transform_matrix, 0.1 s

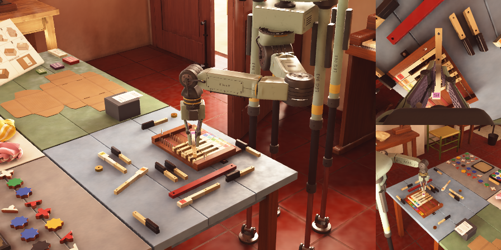R 599 -149 88, 0 0 -100, 56 -83 0, 12. Base. Camera 2043 744 999, -76 -48 -45, -52 85 -3
matrix: 0.828 0.561 0.003 0.599 0.561 -0.828 -0.001 -0.149 0.002 0.002 -1.000 0.088; gripper: 0.012
base: 0.000 0.000 0.000

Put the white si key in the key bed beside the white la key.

matrix: 0.990 0.139 0.003 0.555 0.139 -0.990 -0.002 -0.191 0.003 0.002 -1.000 0.088; gripper: 0.000
